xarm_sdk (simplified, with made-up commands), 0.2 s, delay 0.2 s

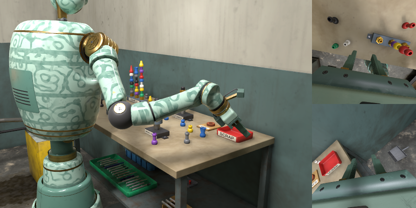R 273 -735 971, 59 -40 -70, -67 -73 -15, 44. L 361 148 993, -1 0 -100, -26 -97 0, 44. Base. Camera -742 -1181 1347, 74 62 -25, 64 -77 -1
right.set_servo_cartesian([273.4, -735.0, 971.4, -167.6, -44.3, -51.3])
right.set_gripper_position(340)
left.set_servo_cartesian([360.6, 147.7, 993.5, 179.9, 0.3, -15.0])
left.set_gripper_position(340)
base.move(0.0, 0.0, 0.0)

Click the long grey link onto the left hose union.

right.set_servo_cartesian([281.0, -652.0, 965.1, -173.6, -31.0, -38.9])
left.set_servo_cartesian([356.2, 218.1, 974.3, 180.2, 0.6, -14.9])
